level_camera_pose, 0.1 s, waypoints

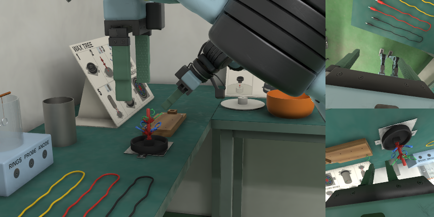R 8 304 1198, -69 71 15, -24 -3 -97, 31. L -44 124 617, 0 100 0, 17 0 99, 110. Base. Camera 416, -1 26 97, 100 2 0
R502576550431571515476497403031 L489531404500600500517500599110 B500500500

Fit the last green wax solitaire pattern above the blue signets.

R498583562431572511478494403031
